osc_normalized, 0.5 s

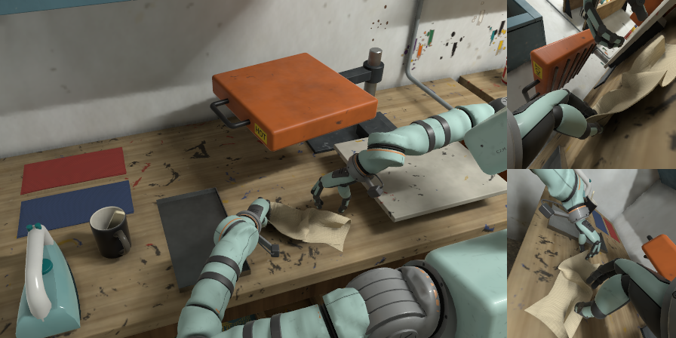R 451 135 88, 0 0 -100, 64 77 0, 36, tips 13 15 105, 18 63 105, 3 64 106. L 522 271 23, 41 -29 -87, -71 50 -50, 2, tips 14 -31 105, 18 -45 106, 4 -46 105. Camera -271 556 832, 75 -24 -61, -32 -95 -1

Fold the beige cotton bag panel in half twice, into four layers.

[-0.052, 0.007, -0.065, 0.045, -0.054, -0.146, 0.09, 0.000, 0.000, 0.000, 0.000, 0.000, 0.000, 0.000, 0.000, 0.000, 0.000, 0.000, 0.000, 0.000, 0.000, 0.000, 1.00, 0.000, 0.000, 0.000, 0.000, 0.000, 0.000, 0.000, 0.000, 0.000]
